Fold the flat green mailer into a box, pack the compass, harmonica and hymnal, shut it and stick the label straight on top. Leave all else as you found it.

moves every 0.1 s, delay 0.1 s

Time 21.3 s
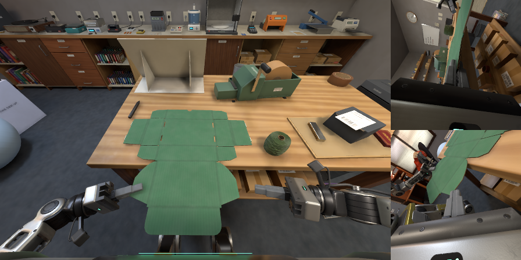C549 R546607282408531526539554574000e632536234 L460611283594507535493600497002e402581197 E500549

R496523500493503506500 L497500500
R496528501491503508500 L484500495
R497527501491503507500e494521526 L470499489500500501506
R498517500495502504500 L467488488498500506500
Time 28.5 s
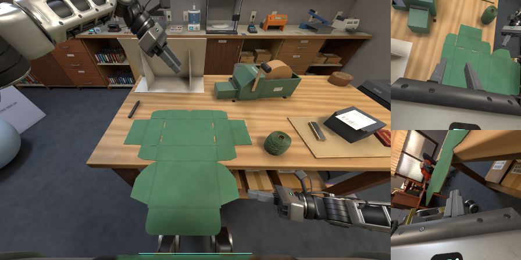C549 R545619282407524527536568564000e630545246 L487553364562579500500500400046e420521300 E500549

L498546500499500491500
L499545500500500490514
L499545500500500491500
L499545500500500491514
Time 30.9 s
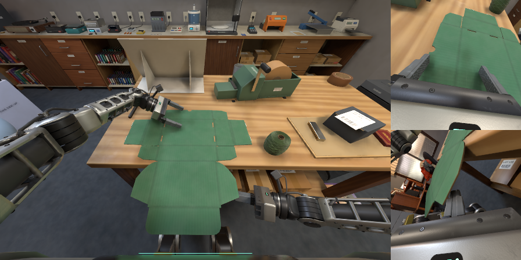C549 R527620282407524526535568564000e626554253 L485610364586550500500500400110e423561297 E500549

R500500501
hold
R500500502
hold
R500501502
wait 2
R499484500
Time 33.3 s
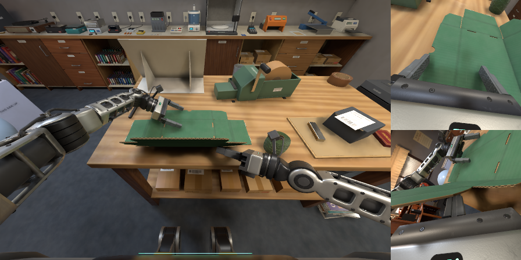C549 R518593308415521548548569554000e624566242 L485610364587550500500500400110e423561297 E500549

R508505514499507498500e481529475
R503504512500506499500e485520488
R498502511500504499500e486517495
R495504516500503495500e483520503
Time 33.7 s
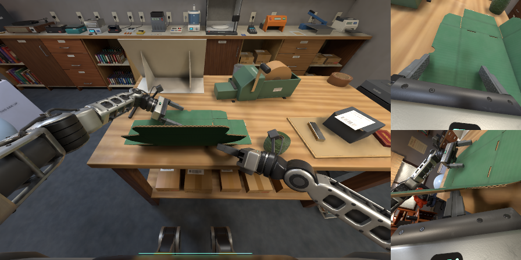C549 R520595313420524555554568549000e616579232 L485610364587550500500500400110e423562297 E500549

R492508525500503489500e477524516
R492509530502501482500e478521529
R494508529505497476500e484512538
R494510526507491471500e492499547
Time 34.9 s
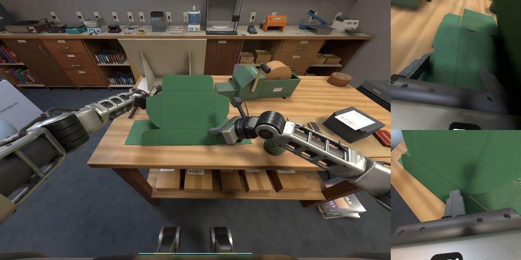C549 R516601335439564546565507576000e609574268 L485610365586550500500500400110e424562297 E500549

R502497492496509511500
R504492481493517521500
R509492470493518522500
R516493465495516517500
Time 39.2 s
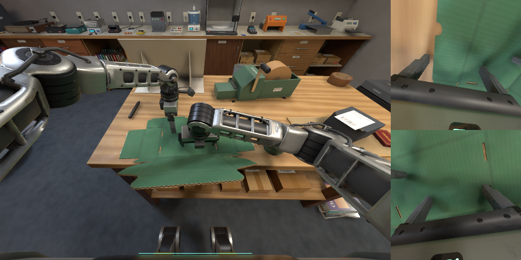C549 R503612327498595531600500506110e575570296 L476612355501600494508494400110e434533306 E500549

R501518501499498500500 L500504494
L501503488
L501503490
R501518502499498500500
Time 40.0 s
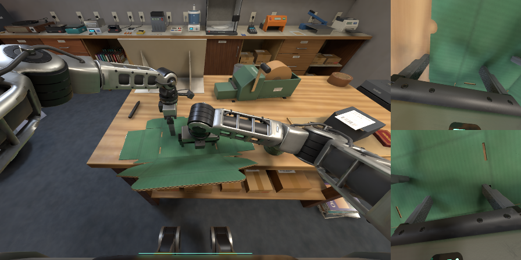C549 R504612326498595531600500507110e575570296 L476612353500600496509496400110e431532305 E500549

L503493493489501499500
L503490494484501499500
L503488494480501498500
R501518503 L504485493478501498500
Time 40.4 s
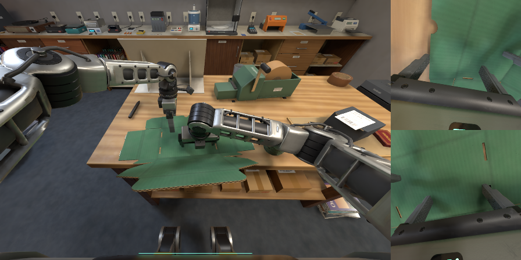C549 R503612326497595531600500508110e575570296 L476608353501598482509482402110e434533306 E500549

L504484491482501498500
L505486488488502498490
L504490487494502499500
L503495488499501500472
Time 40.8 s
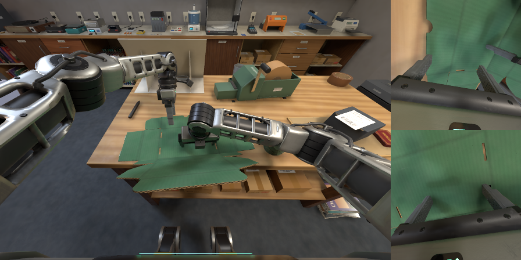C549 R503612326497595531600500509110e575570296 L477601350503593463508463407100e445536307 E500549

L499495495505500500500
L500499495509500501477
L501502494512500501500e473481495
L501505491512500500490e476482495
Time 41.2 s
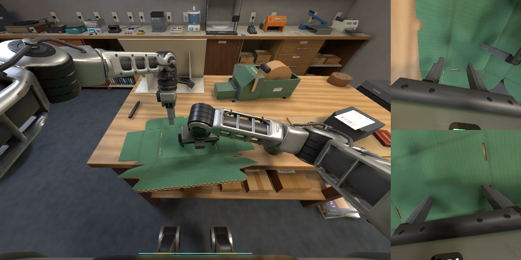C549 R503612326497595531600500509110e575570296 L477600346502597476508476403050e432528305 E500549

L501505489509500500500
L501505489505500500496
L501505490500500500500
L500506490496500500500
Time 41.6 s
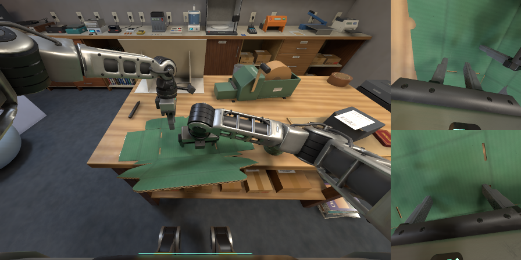C549 R503612326497595531600500509110e575570296 L477601341501599486508486401036e426524304 E500549

L500509489495500500500
L501511490495500500500
L500508495
L501503501499500500497
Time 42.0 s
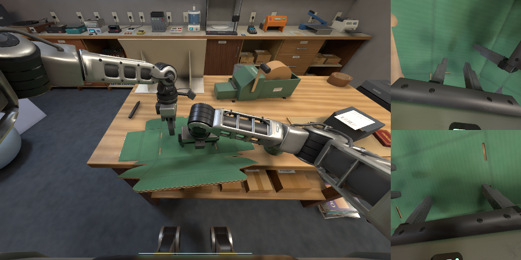C549 R503612326497595531600500509110e575570296 L478604336501598480508479402036e425526304 E500549

L504497513505500500500
L509494524511500500496
L511498527511500500500
L512505524508500501495
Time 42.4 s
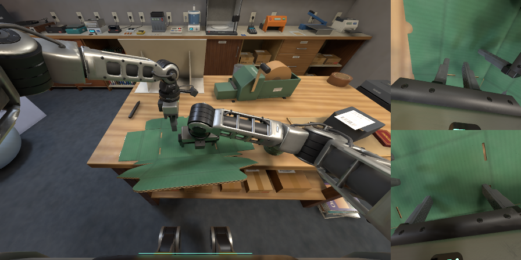C549 R503612326497595531600500509110e575570296 L481602343501600491509491401029e428525304 E500549

L513508522506500501500
L512508520506500500476
L507505513
L503502505501500500500
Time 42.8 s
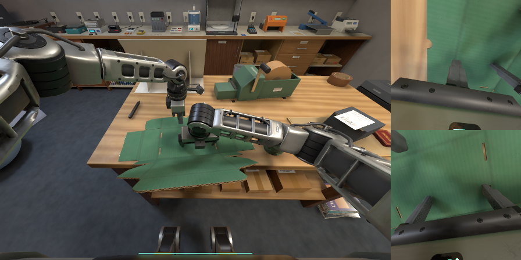C549 R503612326497595531600500509110e575570296 L485605350500600499509499400000e434526306 E500549

hold
L500502502
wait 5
L499503503
L499504504
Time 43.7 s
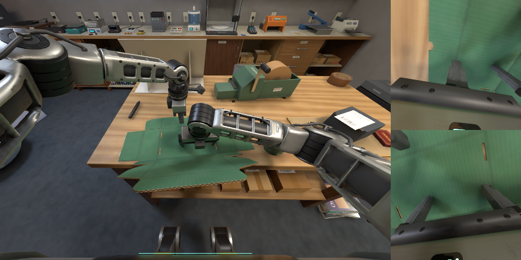C549 R503612326497595531600500509110e575570296 L486605351500600500509500400000e435527306 E500549

hold
L500502502
hold
L500502502500500500540
L491503504499500500540
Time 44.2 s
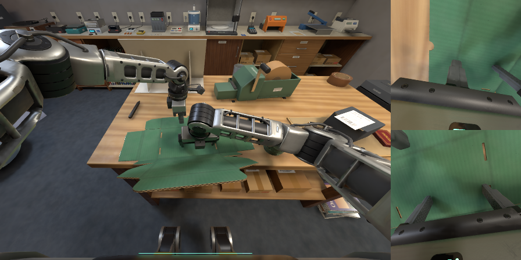C549 R503612326497595531600500509110e575570296 L486605351500600500509500400000e435527306 E500549

L477506508497498500540
L473512511497498500540
L479519513498498500540
L487517510499499500540
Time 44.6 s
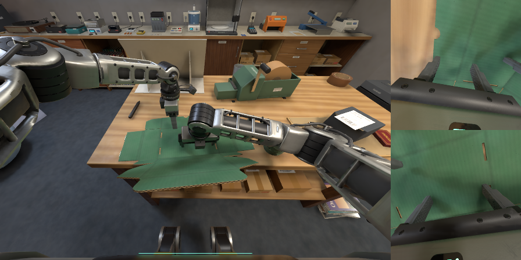C549 R503612326497595531600500509110e575570296 L477608354500600497511497401079e432529305 E500549

L495510505499500500530
L499503503
hold
hold
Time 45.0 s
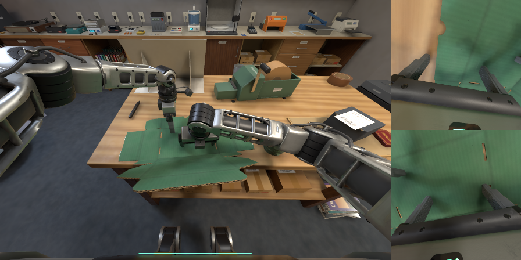C549 R503612326497595531600500509110e575570296 L475611356500600496511496401110e432532306 E500549

L500503500499500500500
L500504499497500499500
L500505499
L500505500
L500504496
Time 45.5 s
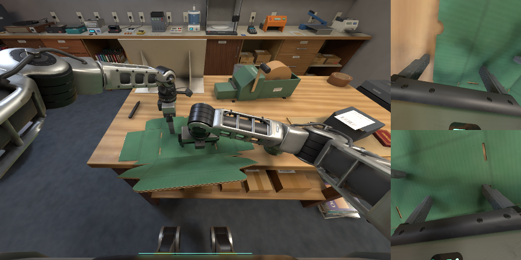C549 R503612326497595531600500509110e575570296 L475612355501600494511494401110e432533306 E500549

L501505489
L501504488
L501504493
hold
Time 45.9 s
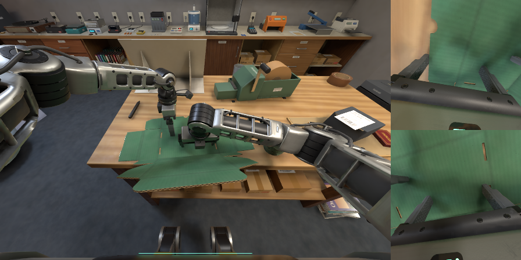C549 R503612326497595531600500509110e575570296 L475612352501600496511496401110e429532305 E500549

hold
L501502495496500500500
L501499495494500500500
L501495495489500500500
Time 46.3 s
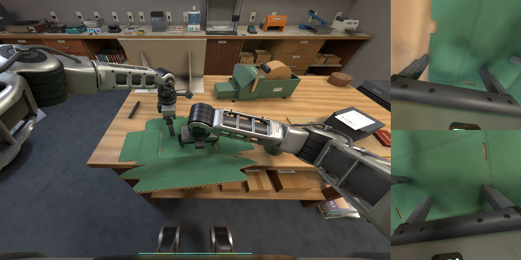C549 R503612326497595531600500509110e575570296 L475611352501600494512494401110e429532305 E500549

L501491495484500499500
L501488495480500498500
L501486495479501498500
L501486493483501498500
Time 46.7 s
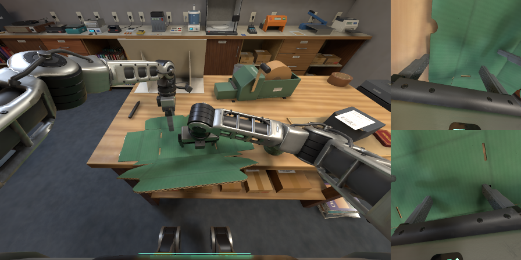C549 R503612326497595531600500509110e575570296 L475605351504596471511471405110e439536306 E500549

L502487490488500499490
L502490489494500500500
L502494487499501500463
L502498488504501501500
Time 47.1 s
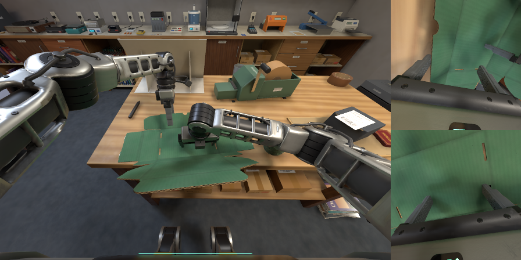C549 R503612326497595531600500509110e575570296 L475600349504594465511465407086e441535307 E500549

L501501491508500501477
L501503491510500501500e476482495
L501505489511500501489
L502505487509500501500
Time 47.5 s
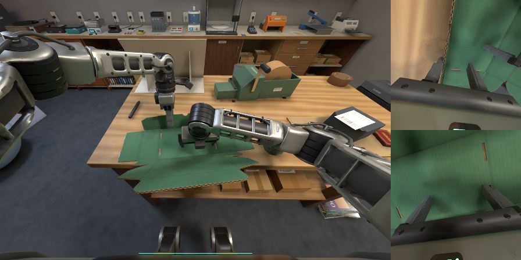C549 R503611326497595531600500509110e575569296 L476600345502598479511479403041e430528305 E500549

L502506486504500500495
L502507487499500500500
L501508488496500500500
L501511487494501500500
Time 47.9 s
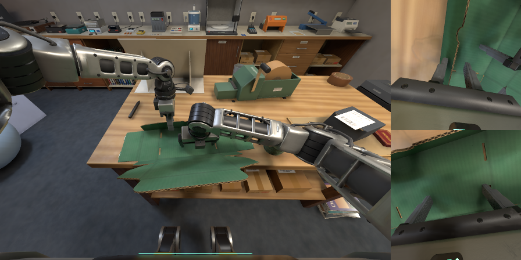C549 R503611326497595531600500509110e575570296 L476601340502599485512485402036e424524303 E500549

L501513487494501499500
L501511492495500499500
L501506499498500500497
L504502510504500501500
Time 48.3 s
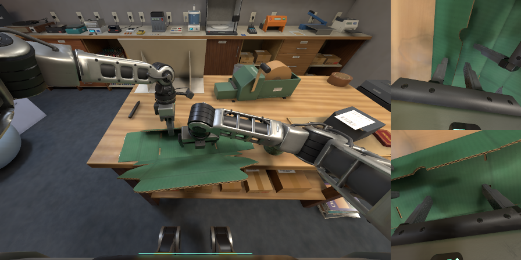C549 R503612326497595531600500509110e575570296 L477603336503598480511480403036e424526303 E500549

L508498521509500501495
L512500526510500501500
L513505524508500501495
L513508522506500501500
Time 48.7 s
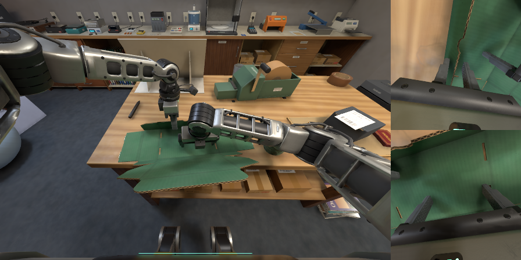C549 R503611326497595531600500509110e575570296 L480603344501600493512493401024e427525304 E500549

L512508520506500500476
L508506514
hold
hold
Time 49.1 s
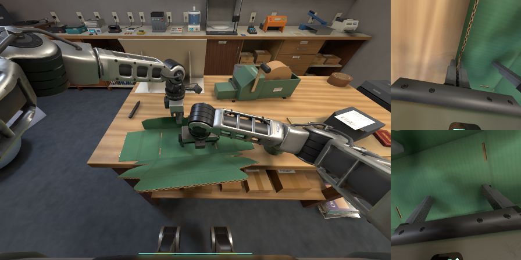C549 R504612327497595532600500509110e575570296 L483604350500600499512499401003e433526306 E500549

L505505503
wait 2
R506491506499500500475
R511464509499500500460
R514442510499500501460
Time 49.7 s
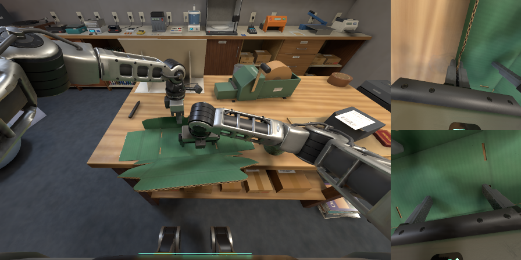C549 R505610326498595530600499509101e576569296 L484604350500600499512499401003e433526305 E500549

R518439507498500501473e515461511 L501505500501500500500
R525443507495501503500e525450508
R532446506492502504485e531448502
R536449505491502504500e532456495
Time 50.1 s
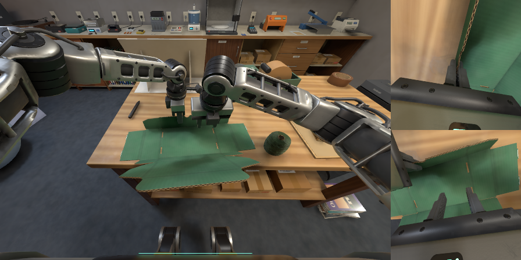C549 R513585330496596527600502508044e583552300 L484604350500600500511500401003e434526305 E500549

R538450506490501505485e530461490
R539451506489501505500e529462487
R540451505489502505486e525460485 L498505499500498500500e500503501
R540452505489502505500e520461484 L488505494500485500500e488497497
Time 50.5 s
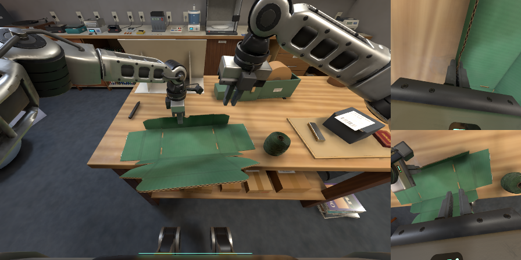C549 R529563332489599513599510505014e596534297 L484605350500600500511500401003e434526305 E500549

R536454505490501505500e514464485 L477505487500470500500
R521472502494500503500e507478491 L473505482500463500500
R507491501e502493497 L476505479499463499500
Re500500500 L480505477499463499500
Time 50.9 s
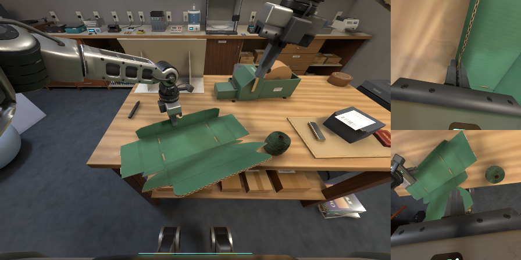C549 R543544334482598500598518501000e603520291 L477604346500600501546501411003e426522303 E500549

L484505476499463499500
L489505474499463500500
L493505473499463500500
L497505473499462500500
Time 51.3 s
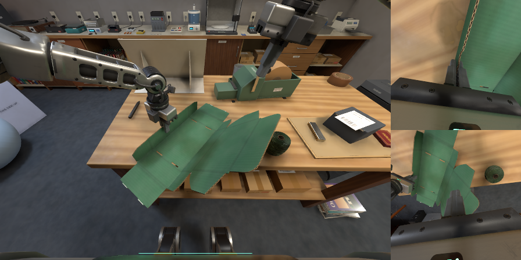C549 R544544334483598500598517501000e603520291 L471605336500600500585500448003e417518299 E500549

L500505473499462500500e493498496
L505505474499463500500e495502498
L509505475499463500500e500501500
L512505476499463500500
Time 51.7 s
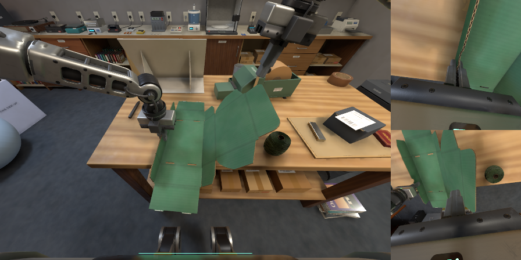C549 R544544334483598500598517501000e603520291 L471604325500600501600500500003e414515297 E500549

L515505478499463500500
L518504481499463500500
L520504483499463500500
L522504486499463499500
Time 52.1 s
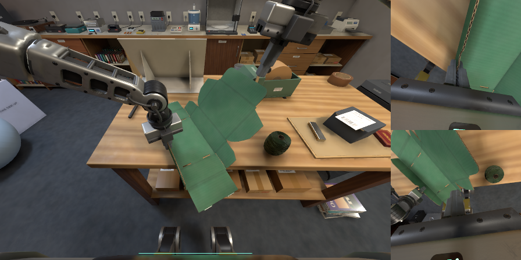C549 R544544334483598500598517501000e603520291 L477604316500600501585499553003e418513298 E500549

L524504489499463499500e524497507
L525505493499462499500
L525505496499463500500
L521505499499469499500
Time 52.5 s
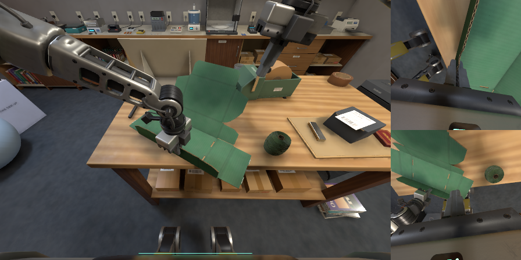C549 R544544334483598500598517501000e603520291 L487604312500600501545499589003e427511301 E500549

L517505502499476499500
L516505500498479499500e531484499
L512505501499482499500e544463490
Le531474491
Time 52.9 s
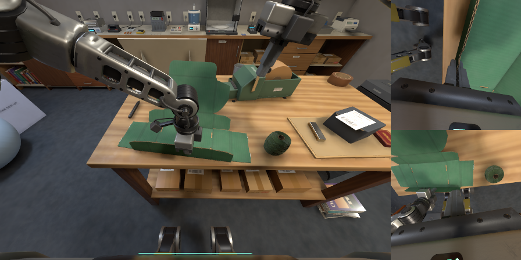C549 R544544334483599500599517501000e603520291 L496604312500600500508500600003e438508301 E500549

L500505502500496500500
hold
hold
hold
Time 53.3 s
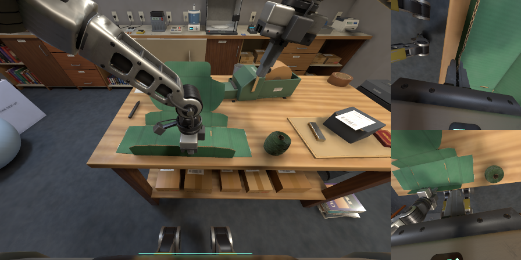C549 R544544334483598500598517501000e603520291 L497604312500600500501500600003e446501299 E500549

hold
R499501502
hold
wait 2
R492521502500501504500
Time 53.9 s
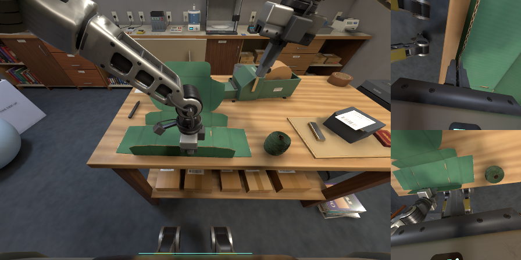C549 R543544334483598500598517501000e602520291 L497604312500600500501500600003e445501299 E500549

R483541503500501509500
R480549504500501510500e508527497
R479547504500501510500e506524497
R478546503500501511500
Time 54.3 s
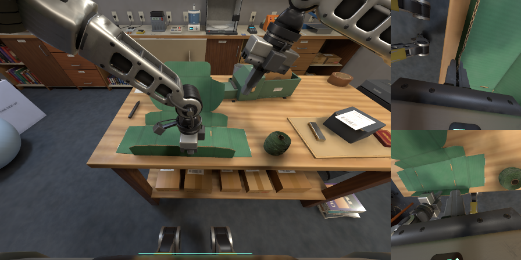C549 R536561335471596500596529500000e604528290 L497604312500600500501500600003e445501299 E500549

R478546503500501511500
R475545504500501512500
R472543505501501513500
R469540506501501513500
